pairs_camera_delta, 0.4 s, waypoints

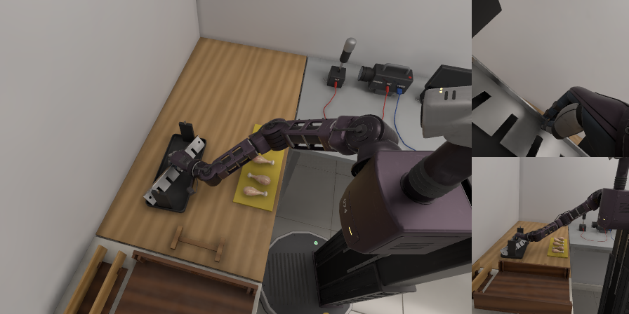R -245 26 1061, -51 13 85, -66 -70 -29, 0, tips 13 33 104, 19 43 106, 3 44 105, -10 43 102, -23 41 92. Base. Camera 1856, 1 -52 -85

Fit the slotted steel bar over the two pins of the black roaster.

position x=+1 y=-8 z=-14 rotation rx=-0.1 ry=+0.3 rz=+0.3 thumb thumb_x=+5 thumb_y=+37 thumb_z=-24 index index_x=-4 index_y=-25 index_z=-15 middle middle_x=+1 middle_y=-10 middle_z=-6 ring ring_x=+1 ring_y=-6 ring_z=-3 little little_x=+1 little_y=-1 little_z=-1 | base forward=+0 left=+0 turn_left=+0.0
